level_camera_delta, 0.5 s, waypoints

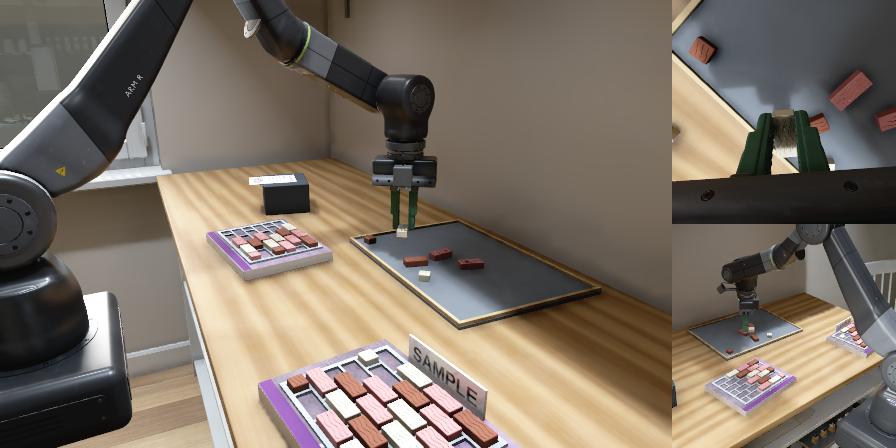R 119 296 865, 0 100 0, 97 0 -23, 17. Base. Camera 370, -1 32 95, 100 2 0

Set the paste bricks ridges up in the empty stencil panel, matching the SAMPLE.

R316498541500451501483 B500500500
